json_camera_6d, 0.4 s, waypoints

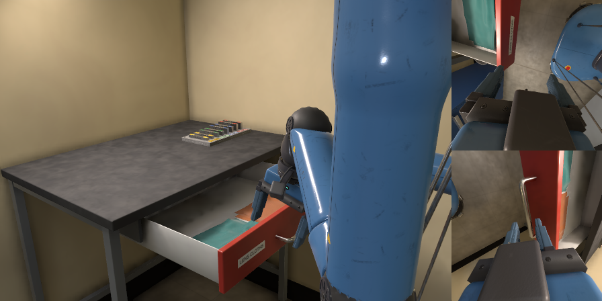R 240 168 986, -42 69 59, -65 -68 33, 35. L 105 155 778, -19 87 45, 76 42 -50, 94. Base. Camera 1210, -3 -96 -29
{"right": {"position": [0.240, 0.168, 0.986], "rotation": [-0.631, 0.239, -0.738, -0.650, -0.682, 0.334], "gripper": 0.035}, "left": {"position": [0.105, 0.155, 0.778], "rotation": [0.628, -0.243, 0.739, 0.755, 0.419, -0.504], "gripper": 0.094}, "base": [0.000, 0.000, 0.000]}

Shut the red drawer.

{"right": {"position": [0.215, 0.209, 1.020], "rotation": [-0.630, 0.239, -0.739, -0.650, -0.682, 0.334], "gripper": 0.035}, "left": {"position": [0.105, 0.155, 0.778], "rotation": [0.628, -0.243, 0.739, 0.755, 0.419, -0.504], "gripper": 0.094}, "base": [0.000, 0.000, 0.000]}
